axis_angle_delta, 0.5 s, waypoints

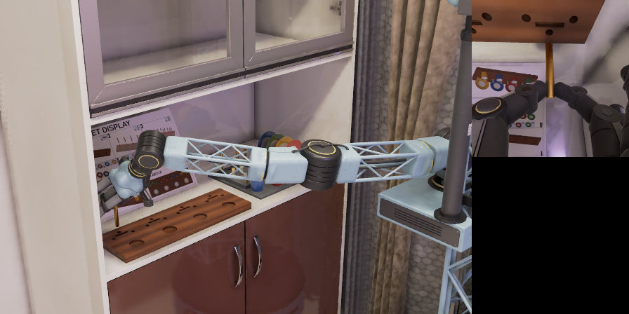R 632 886 127, 64 9 -76, -8 100 6, 5, tips 0 -15 175, 30 98 175, 0 13 177, -30 98 175. Camera -949 1700 970, 72 -58 -37, -63 -77 -1

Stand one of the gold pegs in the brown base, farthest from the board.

position: 0.0 0.5 -0.7; rotation: 0.64 0.40 0.66 0.7; gripper: 0.0; thumb: 0.0 1.9 -0.9; index: 0.0 0.0 0.0; middle: 0.0 -3.1 -1.6; ring: 0.0 0.0 0.0
